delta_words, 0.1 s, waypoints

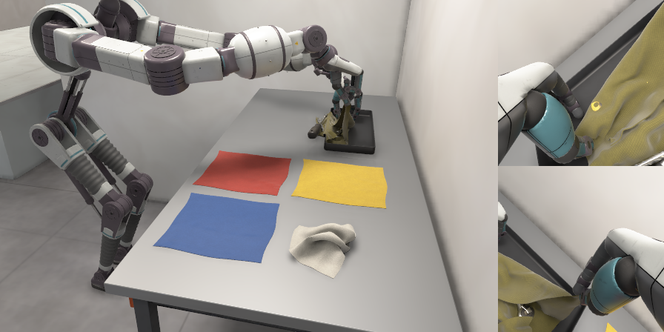R 330 408 1326, 14 99 2, 99 -14 8, 0, tips 12 56 150, 26 62 153, 9 56 79. L 394 549 1574, -1 100 0, -91 -1 41, 20, tips 21 -30 153, 22 -86 155, 9 -54 92. Base. Camera 1435, 0 44 90, 100 0 0

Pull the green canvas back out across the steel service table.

R right 0 cw 1t512525489i505473485m500500500 L right 0 tipaway 0 open 1t500500500i500500499m500500500 B500501500
